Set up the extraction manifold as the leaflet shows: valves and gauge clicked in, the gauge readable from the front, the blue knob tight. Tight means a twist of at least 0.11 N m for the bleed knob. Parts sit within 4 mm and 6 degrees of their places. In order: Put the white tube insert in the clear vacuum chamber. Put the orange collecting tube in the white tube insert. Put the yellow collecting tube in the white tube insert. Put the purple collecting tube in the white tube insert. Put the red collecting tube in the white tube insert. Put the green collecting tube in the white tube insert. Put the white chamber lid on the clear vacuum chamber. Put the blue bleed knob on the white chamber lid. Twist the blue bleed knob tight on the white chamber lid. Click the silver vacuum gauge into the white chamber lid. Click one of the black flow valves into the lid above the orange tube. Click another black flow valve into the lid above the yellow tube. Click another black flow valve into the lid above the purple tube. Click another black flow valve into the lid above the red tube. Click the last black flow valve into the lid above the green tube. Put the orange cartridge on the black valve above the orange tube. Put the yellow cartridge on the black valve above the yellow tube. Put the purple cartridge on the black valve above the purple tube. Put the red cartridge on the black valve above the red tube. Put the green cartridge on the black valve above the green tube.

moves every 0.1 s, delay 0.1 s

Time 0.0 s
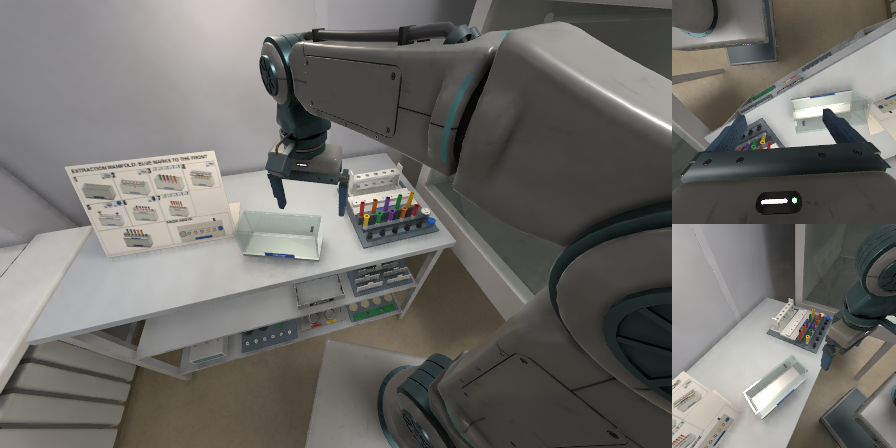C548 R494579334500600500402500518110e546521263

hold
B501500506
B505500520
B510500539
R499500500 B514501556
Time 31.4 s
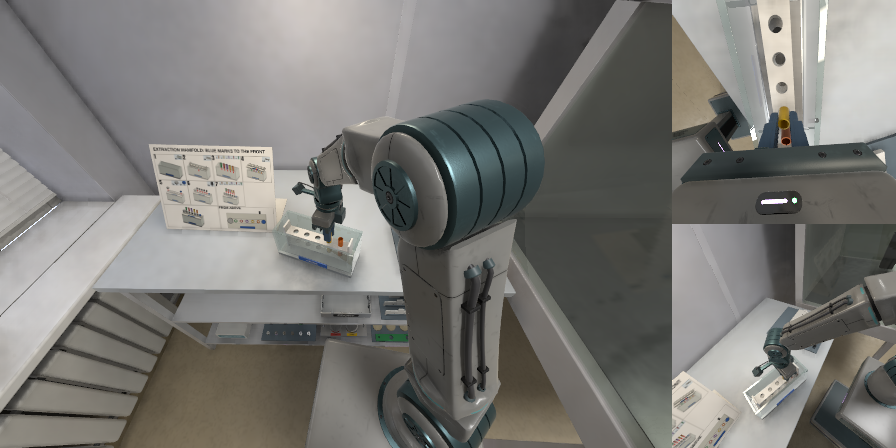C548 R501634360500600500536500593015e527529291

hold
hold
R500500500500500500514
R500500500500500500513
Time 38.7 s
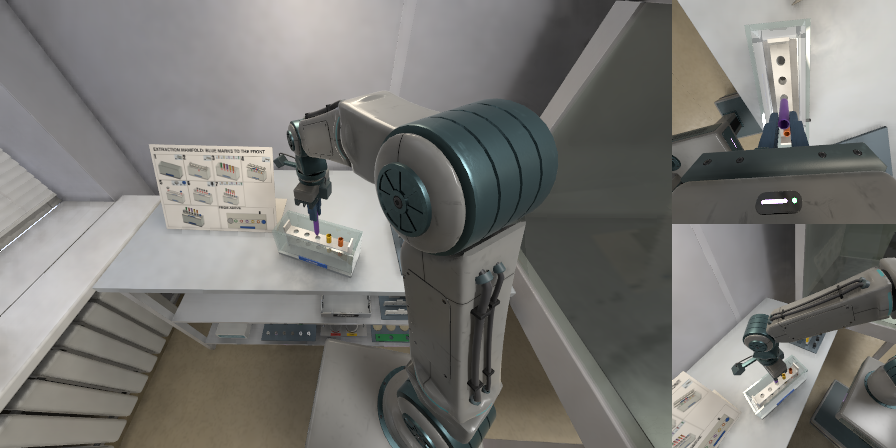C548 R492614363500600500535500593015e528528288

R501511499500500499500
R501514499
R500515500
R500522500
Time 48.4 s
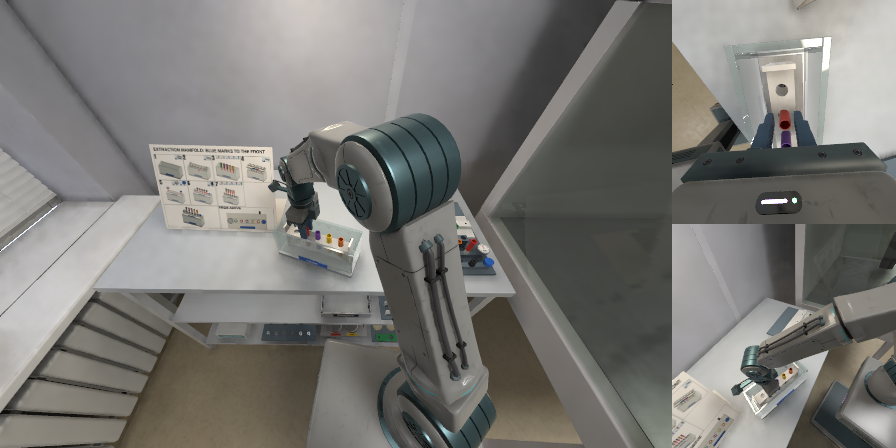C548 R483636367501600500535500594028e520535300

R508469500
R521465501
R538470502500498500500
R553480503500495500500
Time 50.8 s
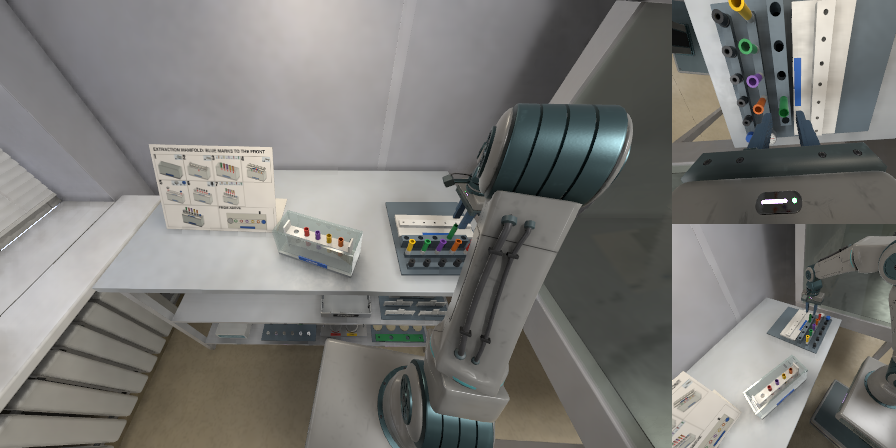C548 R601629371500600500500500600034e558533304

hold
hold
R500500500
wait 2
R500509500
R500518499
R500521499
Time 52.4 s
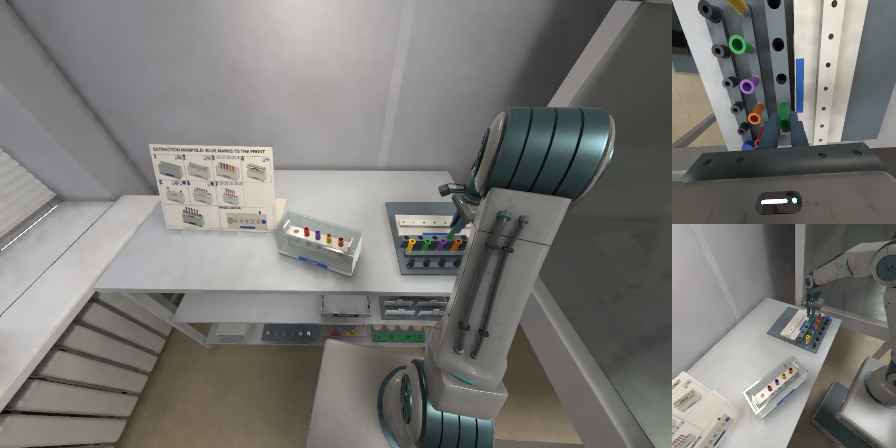C548 R601637371500600500500500600015e559535307

hold
hold
R500487500
R500471500
R499456500
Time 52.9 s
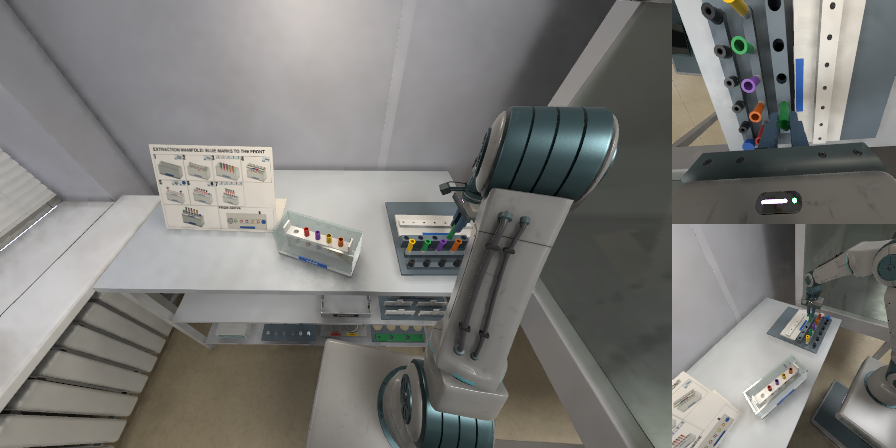C548 R601634371500600500500500600015e559534307

R495450500
R481453501500501500500
R464461500500503500500
R447473500499504500500
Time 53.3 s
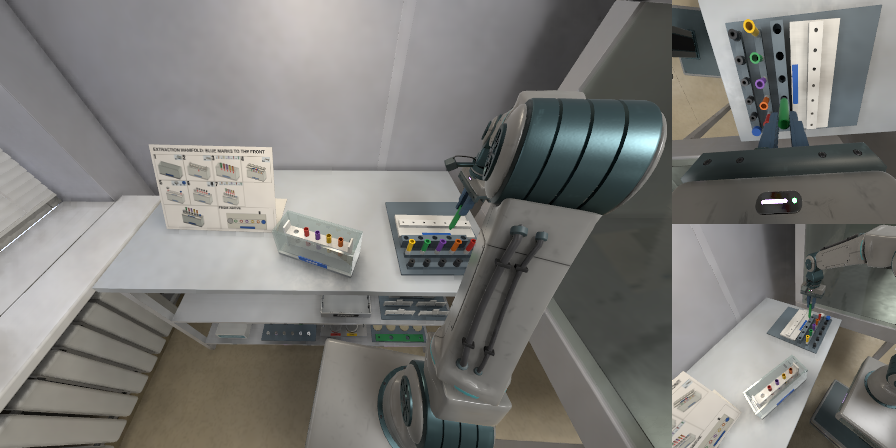C548 R596615371500600501501499600015e556530299

R437482499499506500500
R433489499500506500500
R432492499500506500500
R433493499500505500500
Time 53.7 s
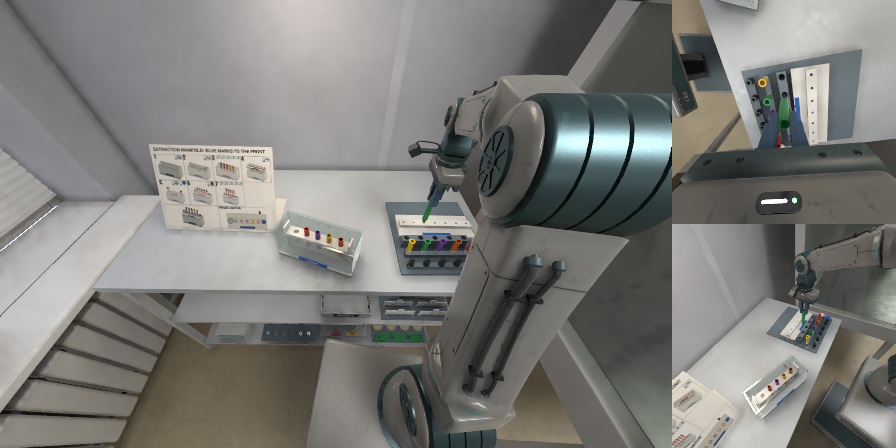C548 R571608370500600500509500600015e549526290

R432494500500505501500
R432494499500506501500
R432494499500506500500
R432493500500505500500
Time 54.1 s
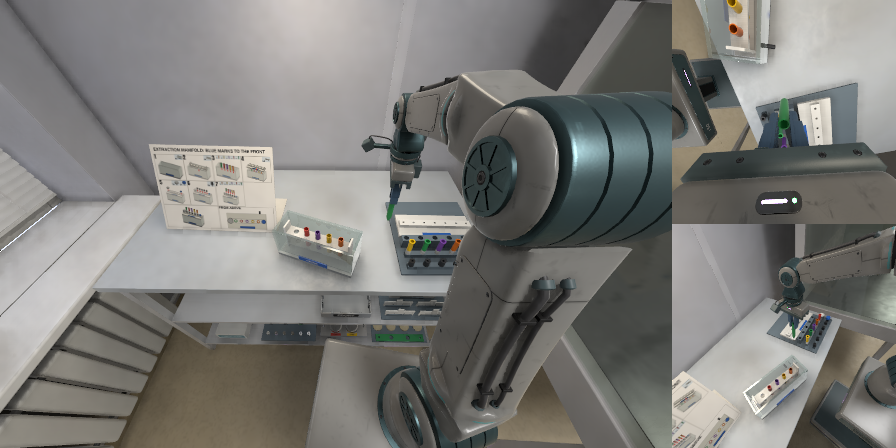C548 R543605370500600500517500599015e544525286

R432494500500505501500
R433494499500506501500
R433494499500506501500
R432494499500505500500
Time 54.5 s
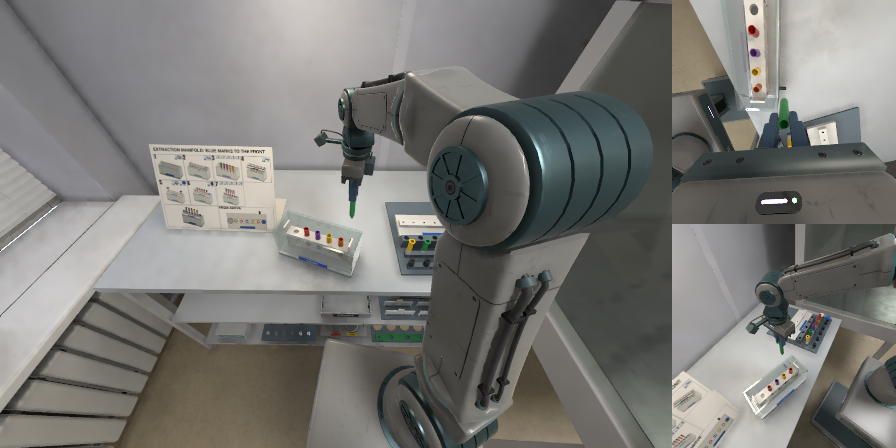C548 R515602370501600500525500597015e538526287

R432495500500505500500
R433500500500506500500
R437507499500507501500
R450520499
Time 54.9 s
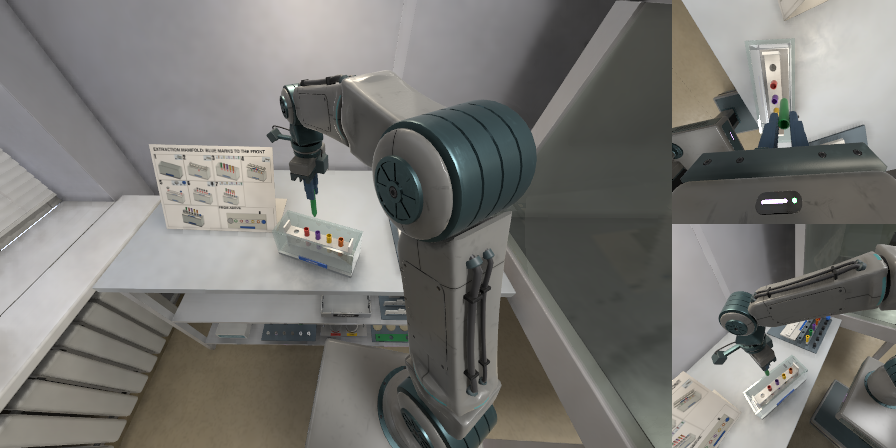C548 R487601370501600500533500594015e528529293

R465530499
R483531500
R495524500
R501513500
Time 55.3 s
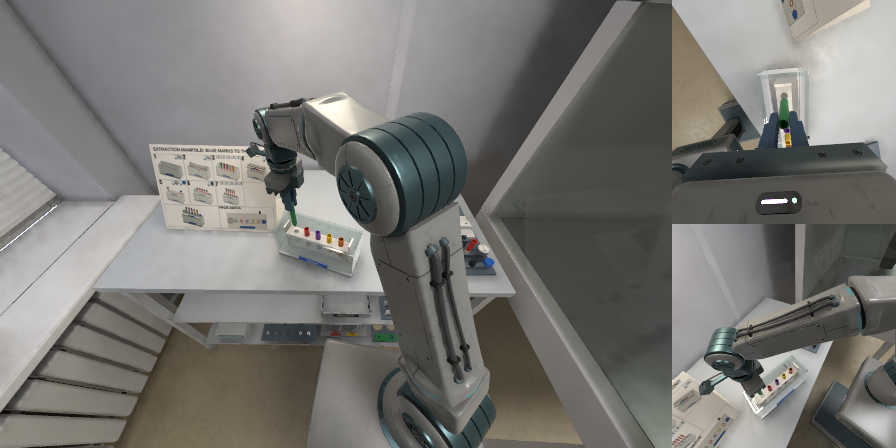C548 R474612370500600500535500594015e520534298

R501505500
hold
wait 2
R501505500
R500510499500501500500
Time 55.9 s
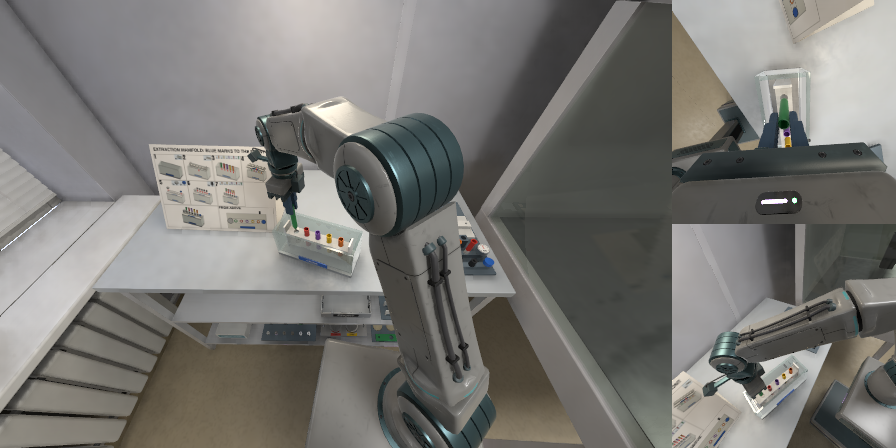C548 R474614370500600500535500594015e519534298

R500514499
R500515500
R500522500
R501528500
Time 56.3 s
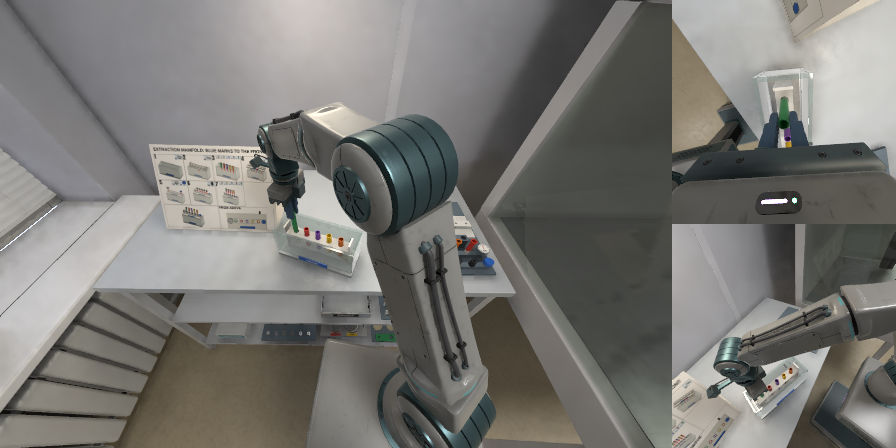C548 R474620370500600500536500593015e519535299

R500531500
R500529500
R500523500
R501515499
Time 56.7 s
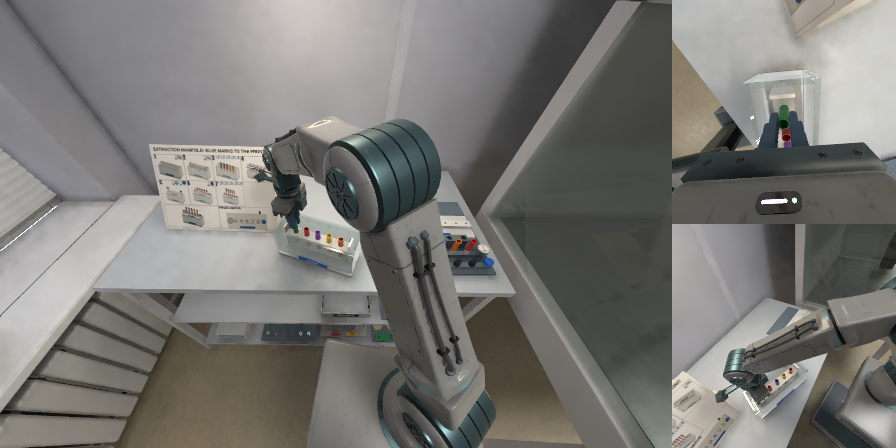C548 R474631370500600500536500593015e516537302

R501507500
hold
R500501500
hold
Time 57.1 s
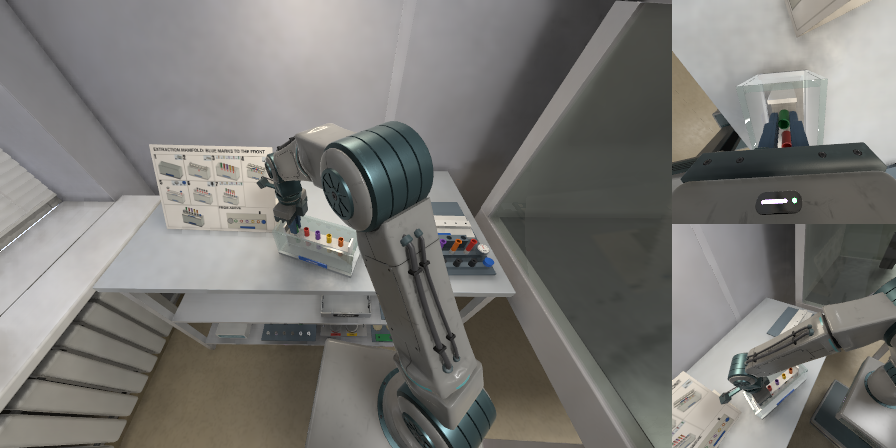C548 R474635370500600500536500593015e516538303

R500501500500500500514
R500501500500500500513
hold
hold
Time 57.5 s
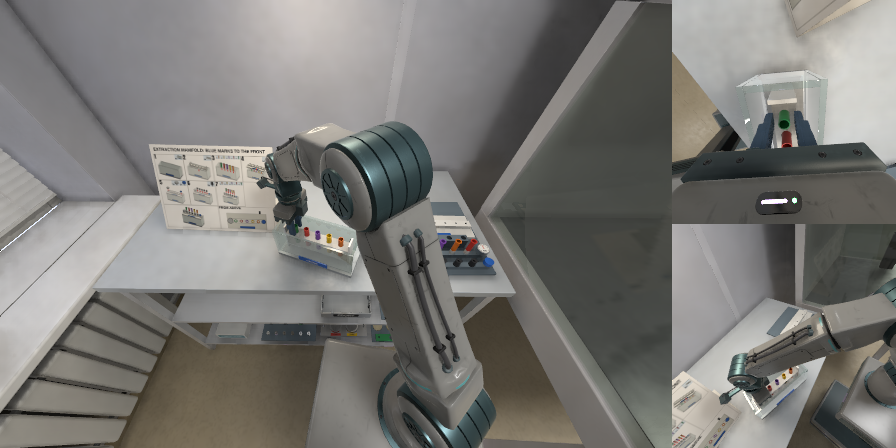C548 R474636370500600500536500593028e515538303

R501497500
R500487500
R502475500
R513467502
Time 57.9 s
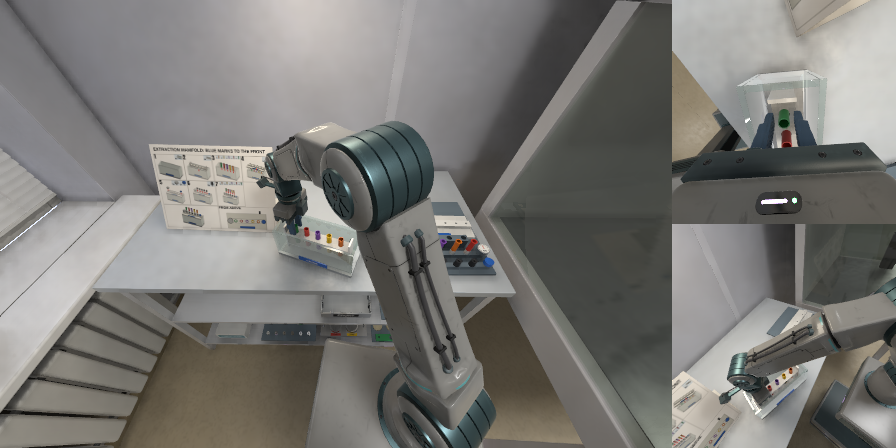C548 R474634370500600500536500593028e516538303

R527468505500499500500
R544478508500496500500
R556490509499494500500
R563499511499494500500
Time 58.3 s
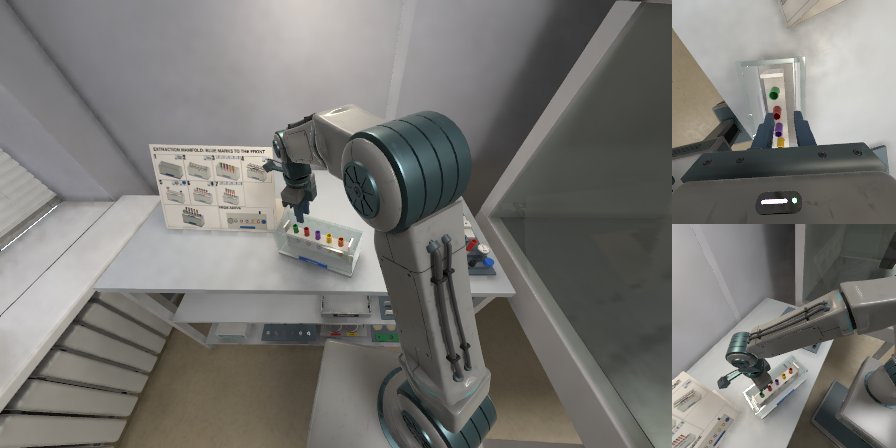C548 R484622372500600500534500594028e523533299

R565504511500494500528
R564507510500494499500
R564508510500494499500
R564509511500495500500
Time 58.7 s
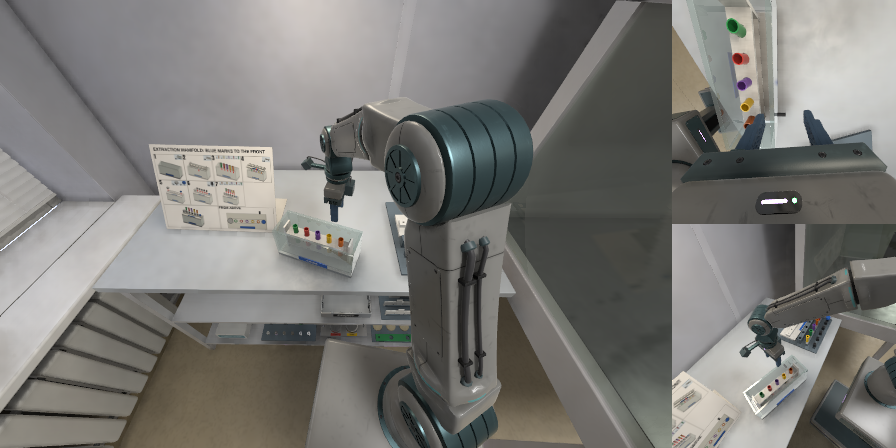C548 R510623376500600500525500597056e532531298

R565508511500495500500
R564508511500495500500
R564508510500495500500
R564508510500494500500
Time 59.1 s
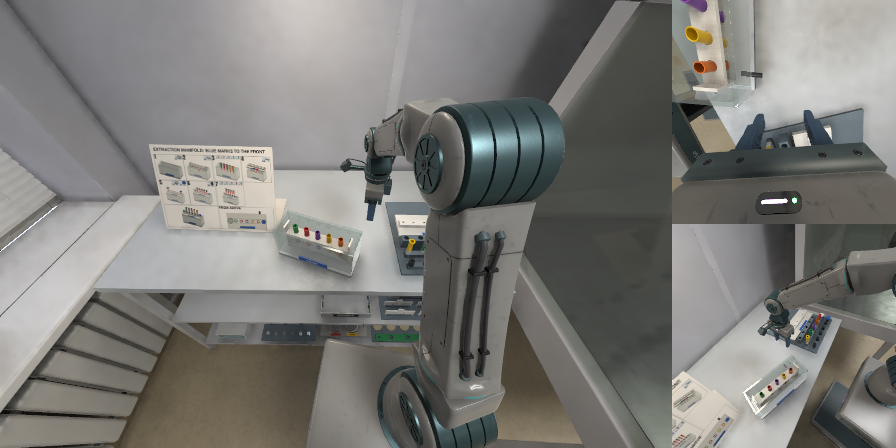C548 R537626380500600500518500598056e540531301

R564508510500494499500
R564508511500495499500
R564509511500495500500
R564511511501494500500
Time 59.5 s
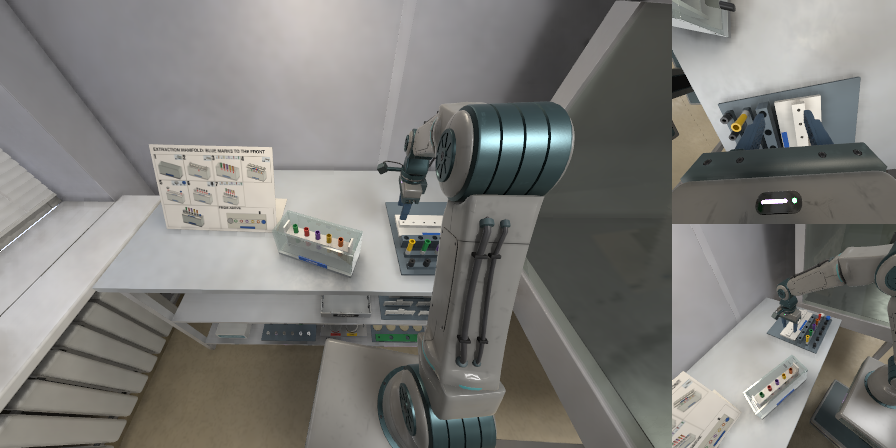C548 R563630384500600499510501600056e548534307

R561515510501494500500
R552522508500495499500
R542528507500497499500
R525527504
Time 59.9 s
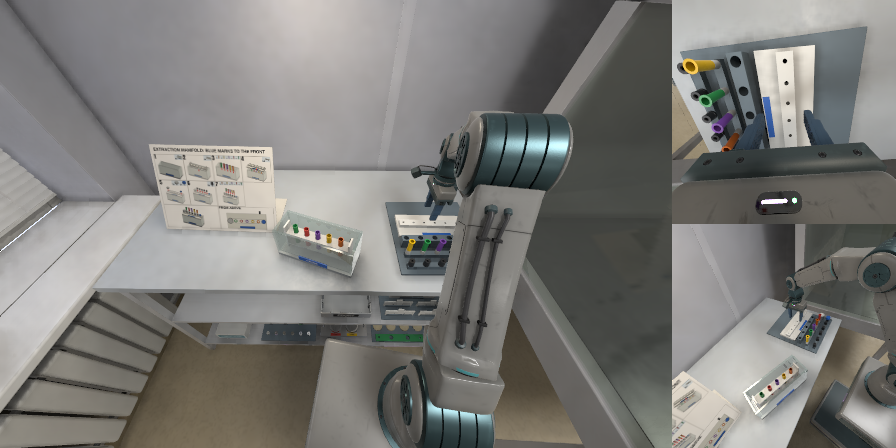C548 R588636388500600500502500600056e558540315

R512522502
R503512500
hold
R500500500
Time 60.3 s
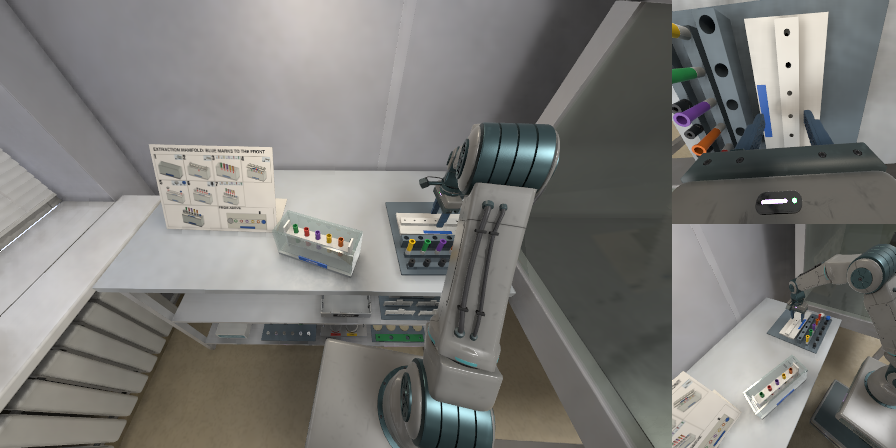C548 R595645389500600500501500600056e562544320

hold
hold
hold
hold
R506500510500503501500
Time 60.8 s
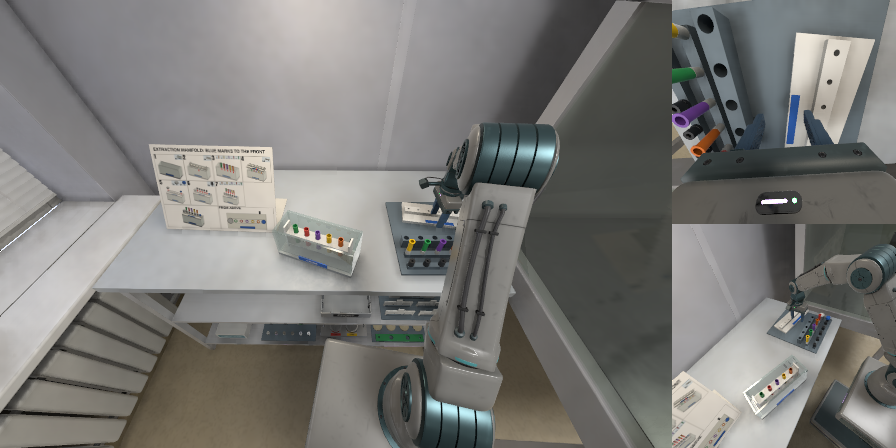C548 R595645389501600500501500600056e562544320

R512500520500506501500
R516501527500509500500
R516501528500510500500
R513505523500508500500
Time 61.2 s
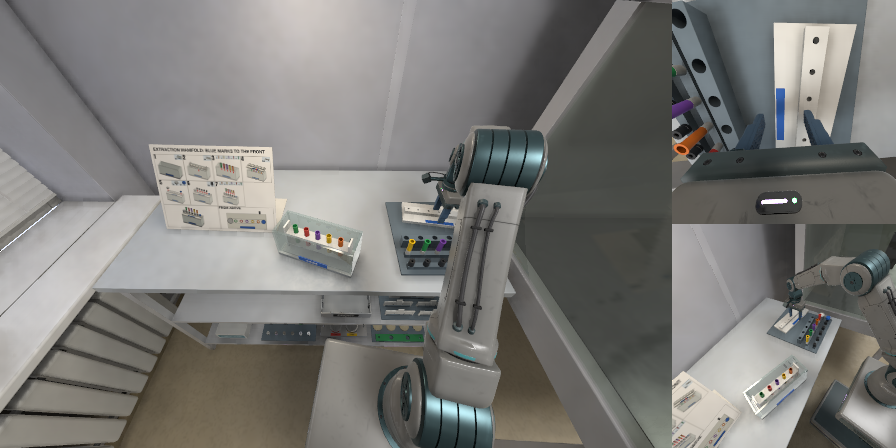C548 R599645396500600500508500600056e564549325

R510510516500505500500
R505515508
R502516503501501500500
R500512500
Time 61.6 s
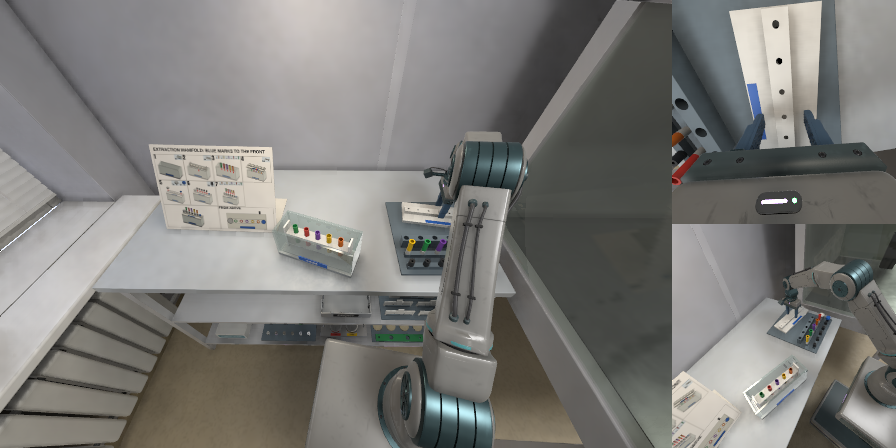C548 R603649403500600499516501599056e567557332

hold
hold
R500499500500500500460
R501500500500500500460
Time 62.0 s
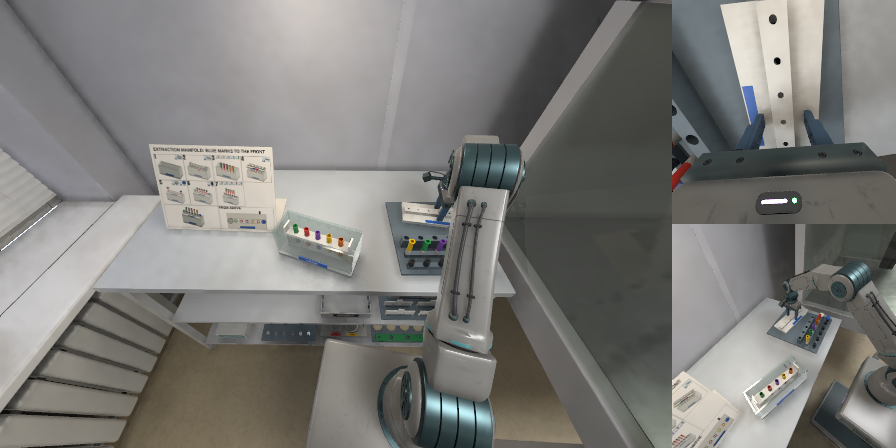C548 R603652403500600500517500599056e567557332

R500500500500500500460
R500500500500500500473
hold
hold
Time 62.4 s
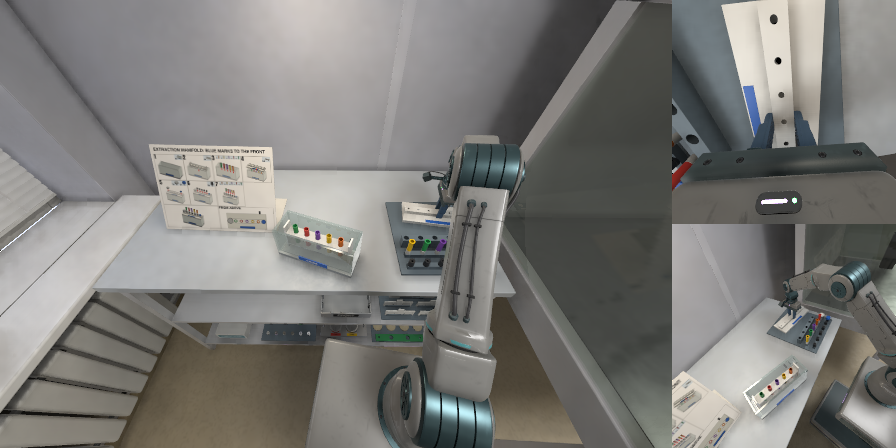C548 R603652404500600500517500599028e567557332

R495489499
R487477497
R470468494500501500500
R455467490500503500500
R444471488500503500500
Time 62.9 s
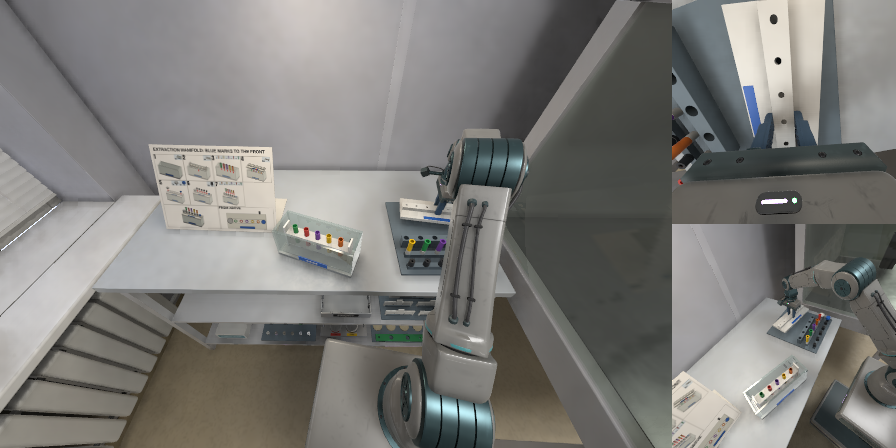C548 R598645402500600500517500598028e563553329

R440476487500503500500
R439480487500503500500
R438482487500504500500
R437482486499503500500
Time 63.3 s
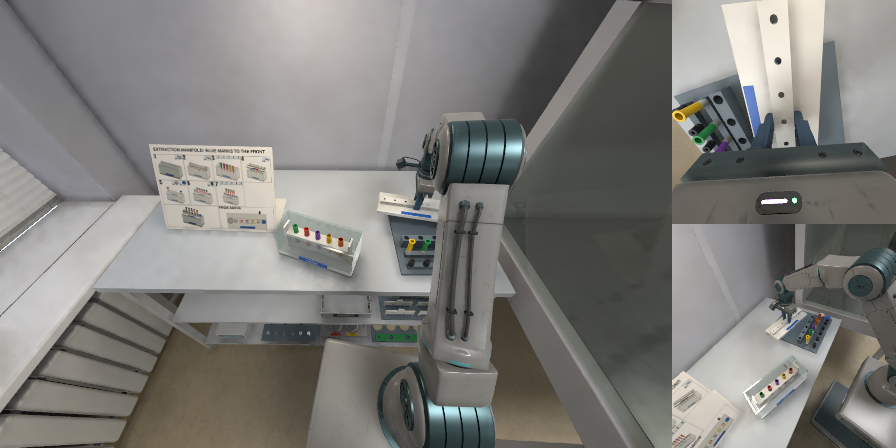C548 R574635397500600500522500598028e551542320

R437482486499503500500
R438482486500503500500
R438482486500503500500
R438482486500503500500
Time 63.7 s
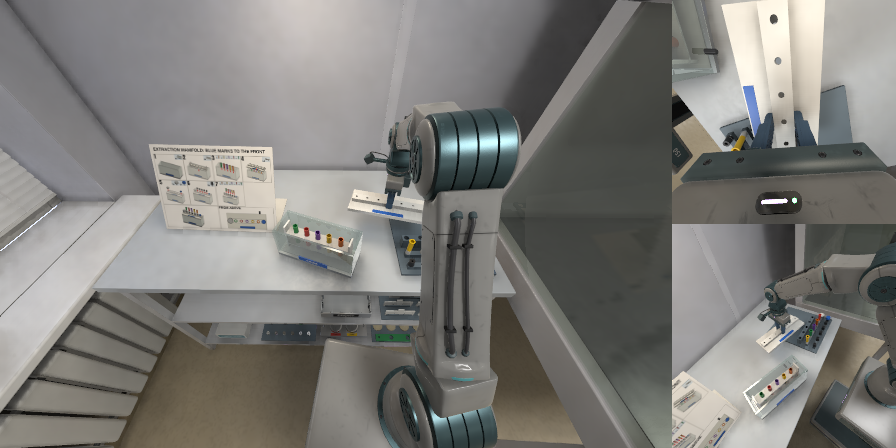C548 R548628392500600500527500596028e540536311

R437482487500503501500
R437483486500503501500
R438484486500503500500
R441490487500503500500
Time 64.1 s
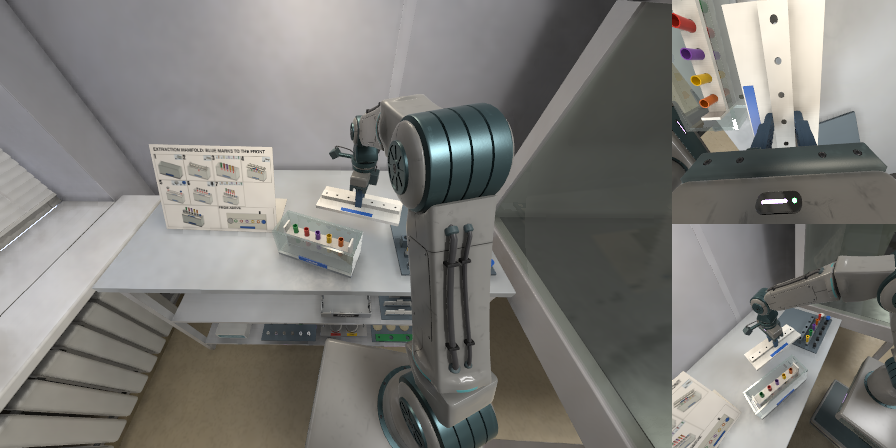C548 R522621386500600500532500595028e532534304

R447496488500503500500
R463504492
R479509495
R493508498
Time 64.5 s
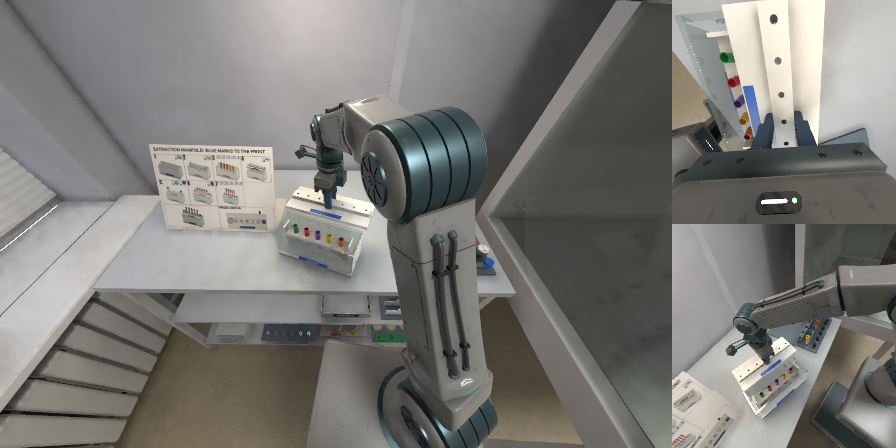C548 R501619381501600500535500594028e526534302

hold
hold
hold
hold
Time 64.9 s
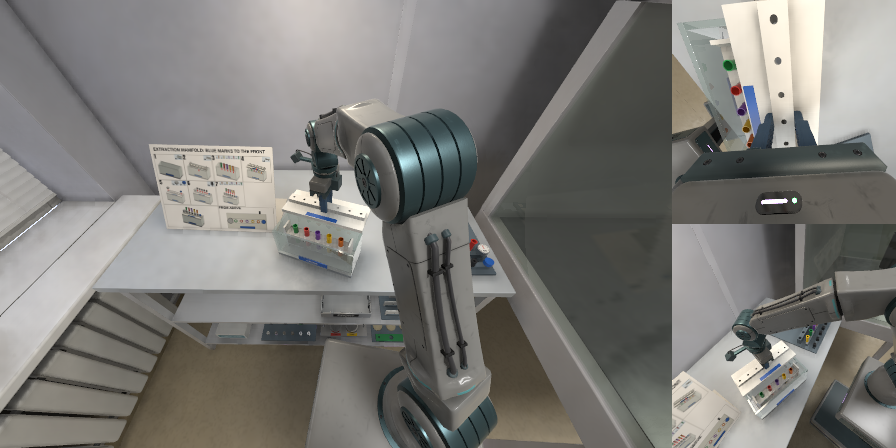C548 R499622381500600500535500594028e524535302

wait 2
R496499489
R492498478
R489497470
R488497469
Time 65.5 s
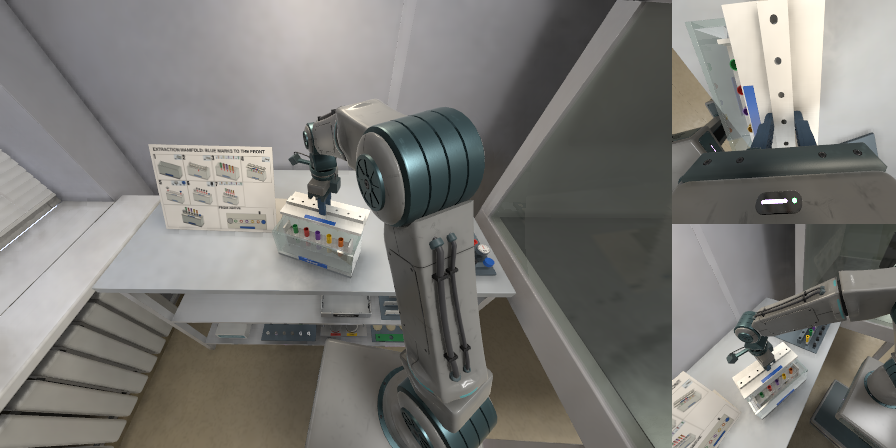C548 R497622377500600500535500594028e525533299

R490499471500501500500
R491500475
R495502484
R497504492
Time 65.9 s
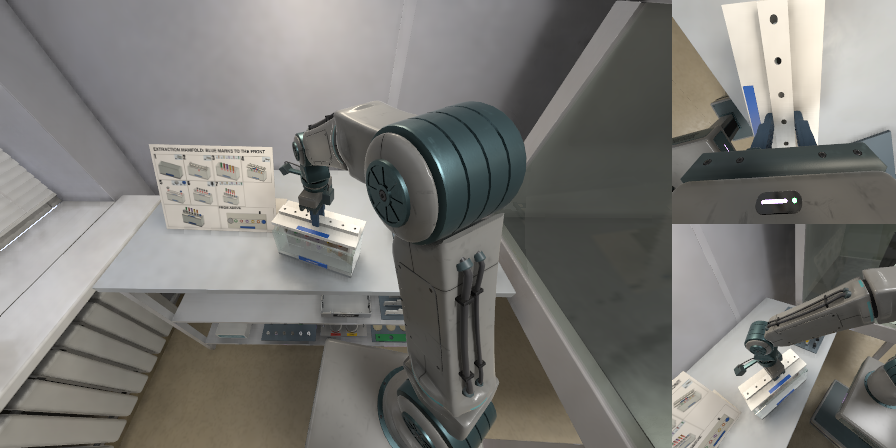C548 R493622365500600501536499593028e526529292

R499506498
R500507499
R501507500
R501506500
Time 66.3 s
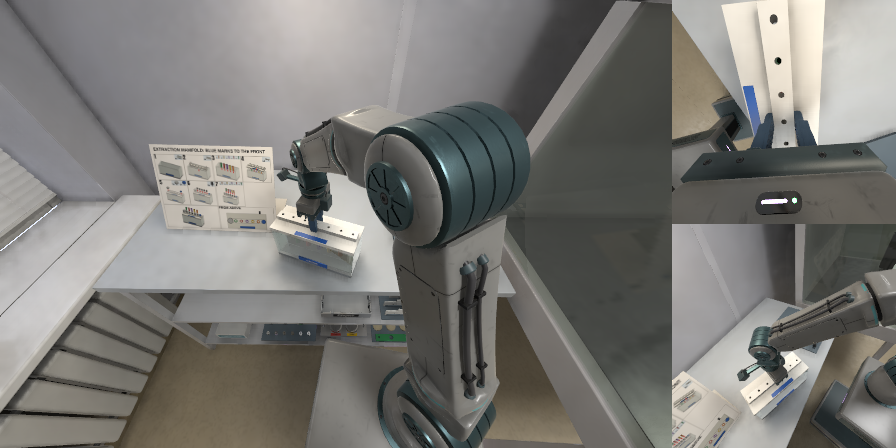C548 R492625363500600500536500593028e526529291

R500503500
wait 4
R500499500
hold
hold
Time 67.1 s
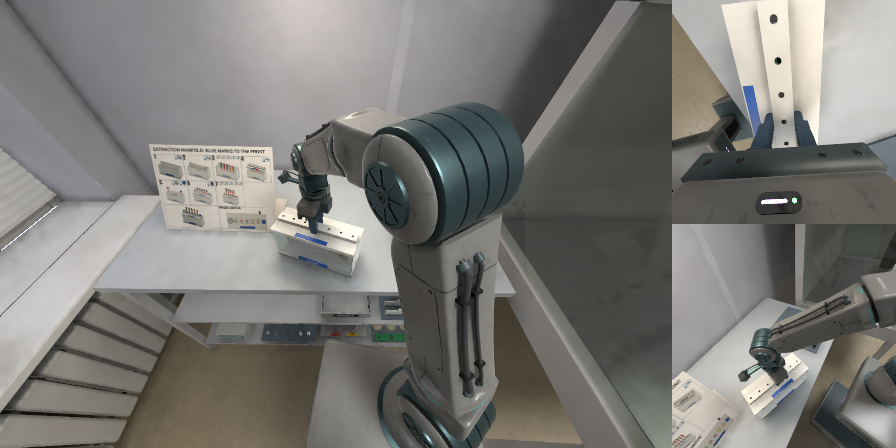C548 R492626363500600500536500593028e526530292

hold
R500500500500500500518
hold
hold
hold
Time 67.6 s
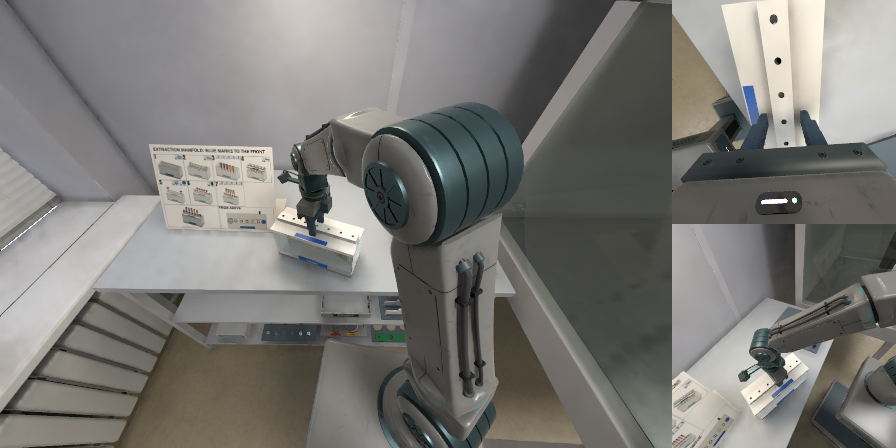C548 R492626363500600500536500593046e526530292

R501495500
R502483500
R508473499500498500500
R522472497500495500500
R538478496500488500500
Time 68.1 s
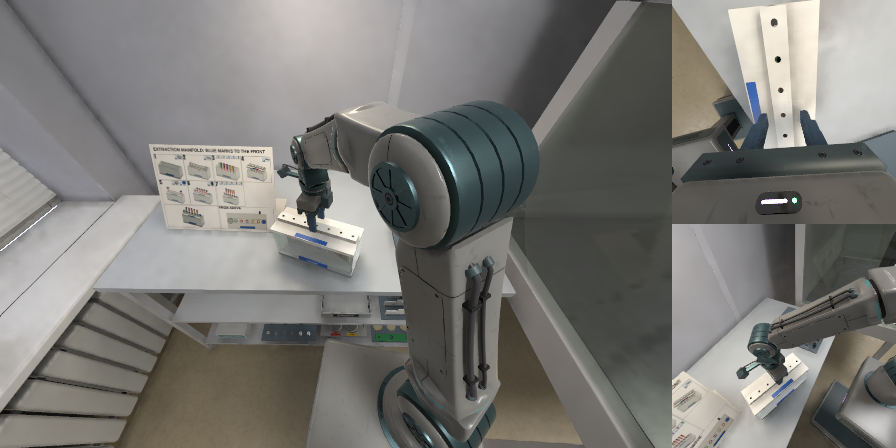C548 R493620363500600500535500594046e528528290

R552488495500478500500
R561498493499471500500
R566506493499470500500
R567510493500470500496
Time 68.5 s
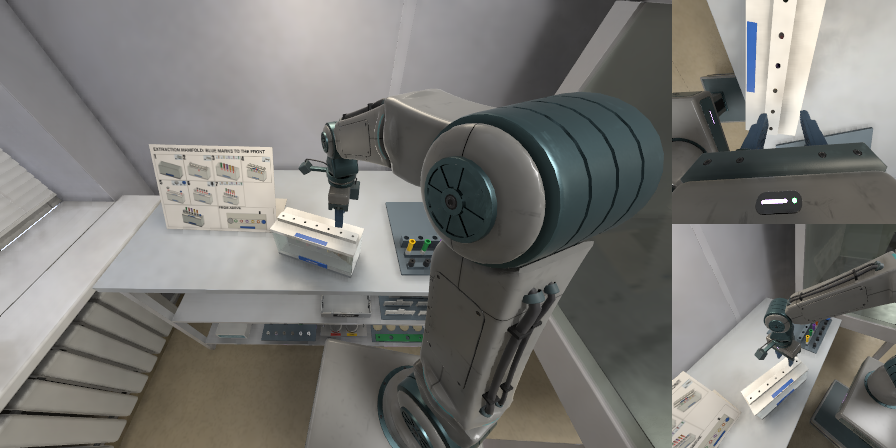C548 R513615361500600500508500600046e537525283

R568511493500471499500
R568510492500471499500
R568510493500471500500
R568511493500472500500
